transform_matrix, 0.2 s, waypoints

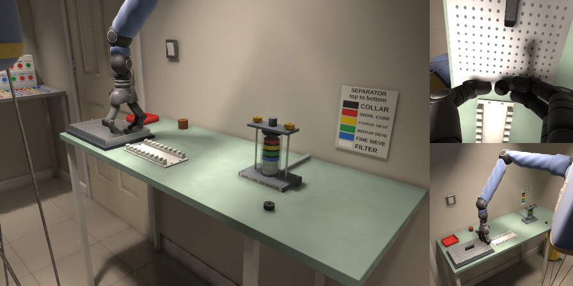R 703 -146 895, -1 1 -100, 83 -56 -1, 34, tips 0 -29 158, 15 28 160, -15 28 160. Base. Camera -481 -652 1267, 94 12 -32, 13 -99 0
matrix: 0.562 0.827 -0.011 0.703 0.827 -0.562 0.009 -0.146 0.001 -0.014 -1.000 0.895; gripper: 0.034; thumb: 0.000 -0.029 0.158; index: 0.015 0.028 0.160; middle: -0.015 0.028 0.160
base: 0.000 0.000 0.000

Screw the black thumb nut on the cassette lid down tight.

matrix: 0.564 0.826 -0.011 0.703 0.826 -0.563 0.010 -0.146 0.002 -0.015 -1.000 0.895; gripper: 0.024; thumb: 0.000 -0.024 0.158; index: 0.015 0.023 0.160; middle: -0.015 0.022 0.160
